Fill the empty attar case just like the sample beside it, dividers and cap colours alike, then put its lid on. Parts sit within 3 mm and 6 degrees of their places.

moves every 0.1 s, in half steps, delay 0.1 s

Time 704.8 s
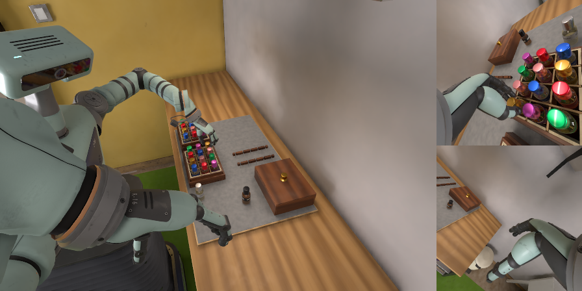C540 R487565284500600500597500526081t513490603i518589604m503590605e430573237 L482648433498600500407499538022t512479605i518445606m503444605e410600495

L532456475500496500500
L557468457500492500500
L572482446500490500500
L577494439501490498500
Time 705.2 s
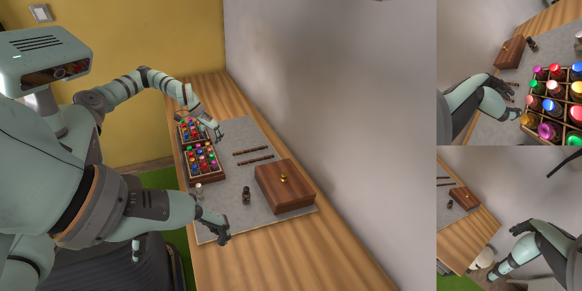C540 R487565284500600500597500526081t513490603i518589604m503590605e430573237 L489640427498600500406498535029t512481605i518440606m503440605e419598491

L578500438500490497500
L580500439500490497500
L579500441500490497500
L580500439500488497500
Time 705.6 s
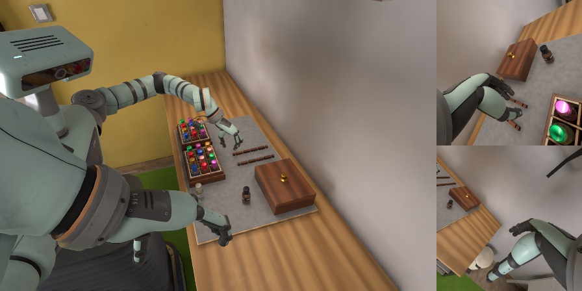C540 R487565284500600500597500526081t513490603i518589604m503590605e430573237 L507639414498600500404498528029t512482605i518440606m503440605e438601478

L580502439500488497500
L580502439500490497500
L579502441500490497500
L579502441501490496500
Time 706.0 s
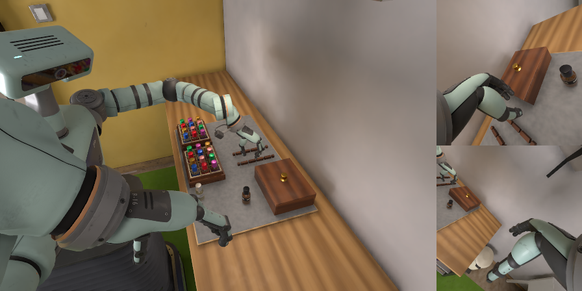C540 R487565284500600500597500526081t513490603i518589604m503590605e430573237 L525639401498600500402498520029t512482605i518440606m503440605e452601460

L581504440501490496500
L580508442500490497500
L563514453500492497500
L543516468501494496500
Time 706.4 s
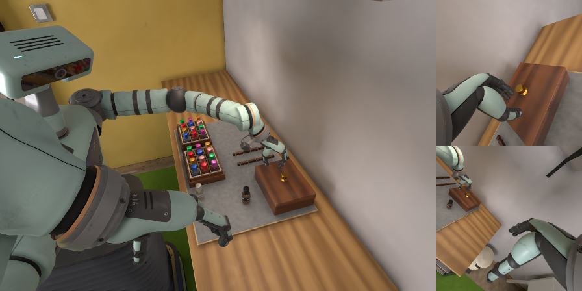C540 R487565284500600500597500526081t513490603i518589604m503590605e430573237 L543639388498600500401498513029t512482605i518440606m503440605e461600435

L521512484501496496500
L505506497
hold
hold
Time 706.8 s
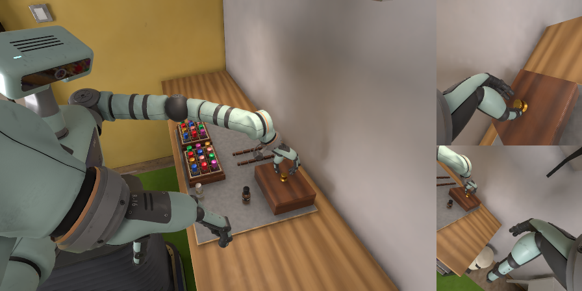C540 R487565284500600500597500526081t513490603i518589604m503590605e430574237 L549642383499600500400499510029t512482605i518440606m503440605e462599423

hold
L500504503t501501500m500499500
L502508504t501502500i500498500m500498500
L500514503
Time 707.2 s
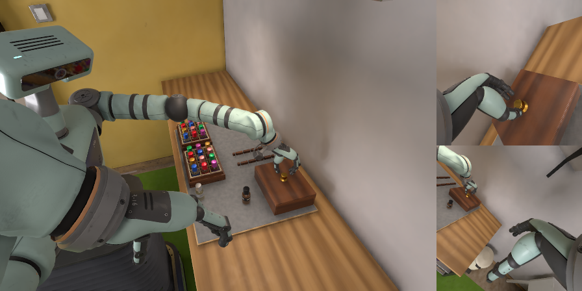C540 R487565284500600500597500526081t513490603i518589604m503590605e430574237 L549642383500600500400500510029t512482605i518440606m503440605e462599422

L497522503
L496526502
L497526500
L497516500
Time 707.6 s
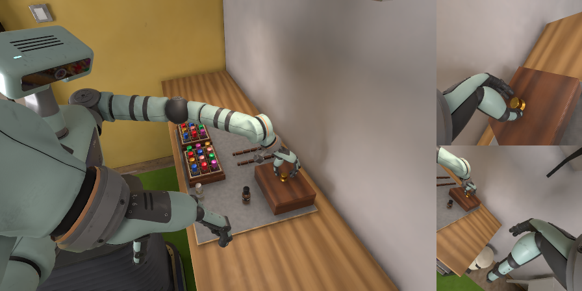C540 R487565284500600500597500526081t513490603i518589604m503590605e430574237 L549646384500600500400500510033t513483605i518438606m503438605e461601422

hold
hold
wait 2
Lt500496500i500505500m500503500
Lt500493500i500507500m500505500
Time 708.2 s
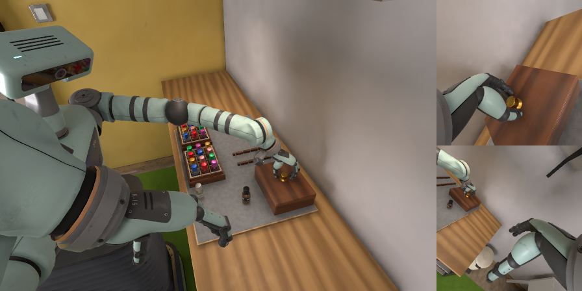C540 R487565284500600500597500526081t513490603i518589604m503590605e430574237 L549648384500600500400500510033t513483605i518438606m503438605e461602422

Li500507500m500505500
Lt500494500i500507500m500505500
Lt500495500i500507500m500505500
Lt500499499i500504499m500505500
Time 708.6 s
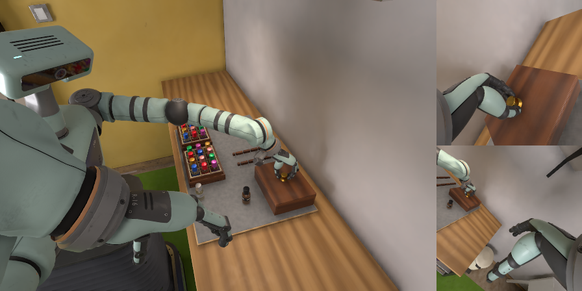C540 R487565284500600500597500526081t513490603i518589604m503590605e430574237 L549648384500600500400500510020t513477605i518445606m503444605e461602422

Lt500500499i500502499m500505500
Lm500505500
Lt500494499i499506499m500501500
Lt501486497i499509498m501501499
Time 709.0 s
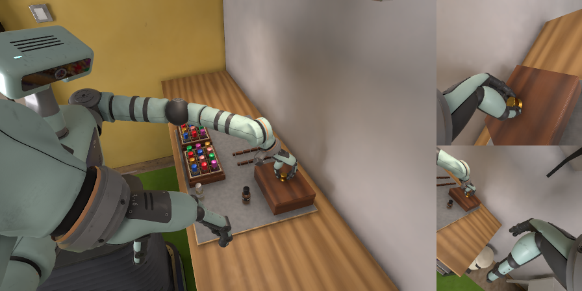C540 R487566284500600500597500526081t513490603i518589604m503590605e430574237 L549648384500600500400500510017t513478605i518447606m503449606e461602422

L497496503t501484496i499510497m501502498
L496476502m500503498
L492450504t501484496i500511496m500505498
L475428511498500499500t502483495i499512496
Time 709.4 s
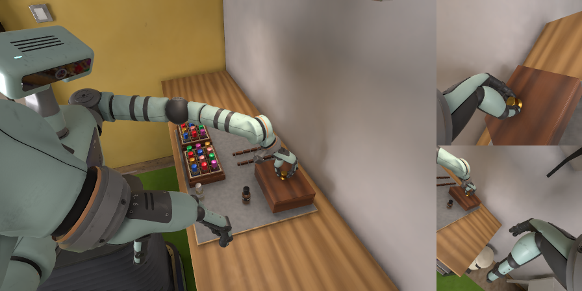C540 R487566284500600500597500526081t513490603i518589604m503590605e430574237 L549645384500600500400500510015t512476605i518448606m503448605e461602422

L455418520t502481494i499513495m501506497
L435426531i499514495e488468592
L418442538e480472598
L408460541e473480597
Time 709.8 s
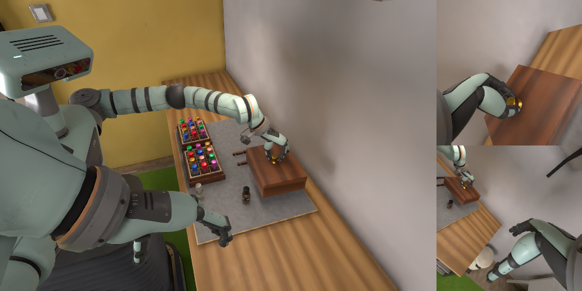C540 R487565284500600500596500526081t513490603i518589604m503590605e430573237 L539628389501600500400501509014t512476605i518449606m504448605e460596438

L404474542
L402484545
L402490545
L402494545t504481493i498513495
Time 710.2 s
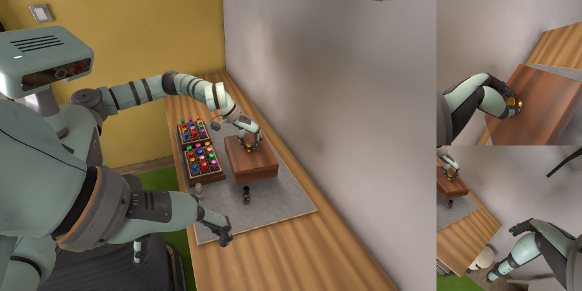C540 R487565284500600500596500526081t513490603i518589604m503590605e430574237 L518623398501600500400501510014t512476605i519449606m504448605e453592459

L400496544
L400498544
L400500544
L402502545
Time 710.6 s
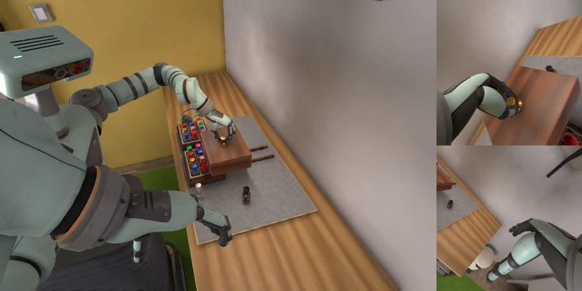C540 R487565284500600500596500526081t513490603i518589604m503590605e430574237 L497622407501600500400501510014t513476604i517449606m504448605e441589475

L404504542
L421510535
L443514525
L468510513
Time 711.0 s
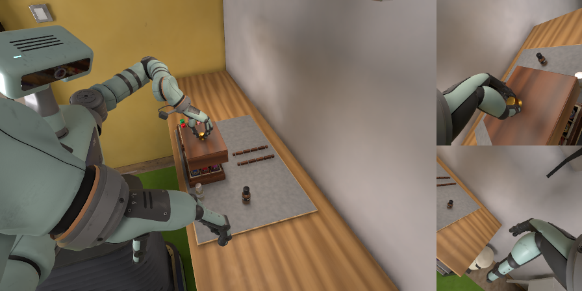C540 R487565284500600500597500526081t513490603i518589604m503590605e430574237 L479624416501600499400501510014t513475604i517449606m504448605e427587486

hold
hold
hold
hold
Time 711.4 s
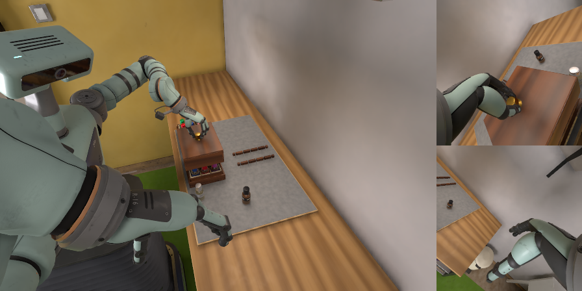C540 R487565284500600500597500526081t513490603i518589604m503590605e430573237 L476625417500600499400500510014t513475604i517449606m504448605e424586488

hold
hold
L498520499498502499500
L498542499497502497500
L499552502
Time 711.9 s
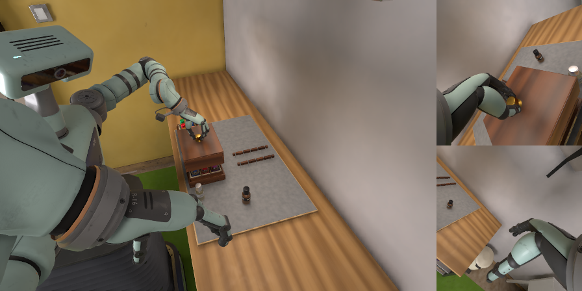C540 R487565284500600500597500526081t513490603i518589604m503590605e430573237 L477628416500600499401501510014t513475604i517449606m504448605e424588488

L499552502
L498544499
L496532499t501481494
L497516500
